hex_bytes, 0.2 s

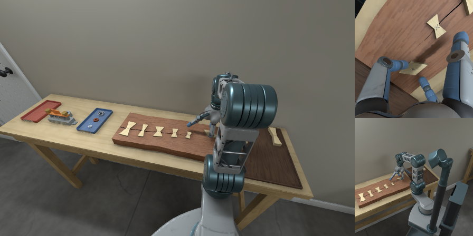R 175 572 535, 0 100 2, 22 -2 97, 45, tips 0 -32 157, 118 0 144, 0 32 157, -117 0 144. Base. Camera 647, 0 67 74, 100 0 0

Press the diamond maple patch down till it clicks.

7FB8B87E48107DE800B6D8007EE80D8288007E08008008007DB8007D5800800800
